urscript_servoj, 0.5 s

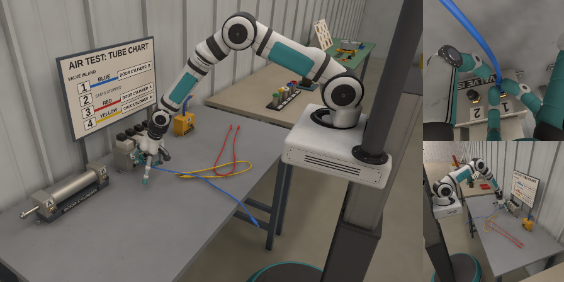R joints -15 59 86 -12 14 7, 720 161 49, 37 4 -93, 88 31 36, 23, tips 0 -18 133, 113 -37 129, 10 16 133, -11 18 133, -113 -37 129. Torso joints 837. Base. Camera -3 1024 771, 38 -78 -49, -89 -46 3
servoj([-0.2570, 1.0273, 1.5053, -0.2118, 0.2379, 0.1291])
rq_move(218)
set_thumb([0.000, -0.018, 0.133])
set_index([0.113, -0.037, 0.129])
set_middle([0.010, 0.016, 0.133])
set_ring([-0.011, 0.018, 0.133])
set_little([-0.113, -0.037, 0.129])
set_torso([0.837])
set_base([0.000, 0.000, 0.0000])

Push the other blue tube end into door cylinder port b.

servoj([-0.2649, 0.9137, 1.6044, -0.2097, 0.2549, 0.1329])
rq_move(192)
set_thumb([0.000, -0.028, 0.133])
set_index([0.112, -0.037, 0.129])
set_middle([0.016, 0.023, 0.133])
set_ring([-0.016, 0.023, 0.133])
set_little([-0.112, -0.036, 0.130])
set_base([0.000, 0.000, -0.0002])
